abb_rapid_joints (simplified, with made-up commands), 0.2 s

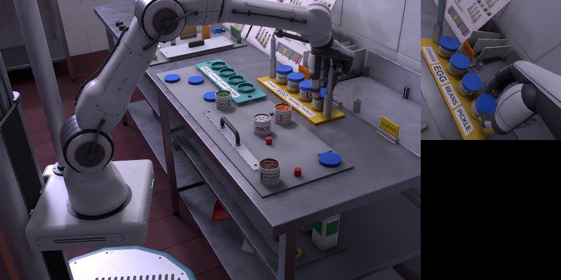R joints -19 32 75 14 52 -62, 714 324 77, 0 0 -100, 61 79 0, 48, tips 23 33 176, 33 102 178, 9 102 178, -14 59 85, -31 57 77. Torso joints 324. Camera 378 -976 722, -1 85 -53, 100 -2 -5
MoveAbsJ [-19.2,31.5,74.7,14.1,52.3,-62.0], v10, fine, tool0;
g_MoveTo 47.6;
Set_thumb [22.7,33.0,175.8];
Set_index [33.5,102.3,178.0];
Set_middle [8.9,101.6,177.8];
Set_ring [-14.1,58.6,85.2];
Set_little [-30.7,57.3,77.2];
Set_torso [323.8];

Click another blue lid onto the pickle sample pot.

MoveAbsJ [-19.0,32.1,76.2,16.1,50.4,-63.3], v60, fine, tool0;
g_MoveTo 32.8;
Set_thumb [22.0,37.6,175.8];
Set_index [33.2,99.4,177.7];
Set_middle [8.9,99.4,177.4];
Set_ring [-14.2,57.8,87.6];
Set_little [-29.9,56.9,78.7];
Set_torso [322.9];
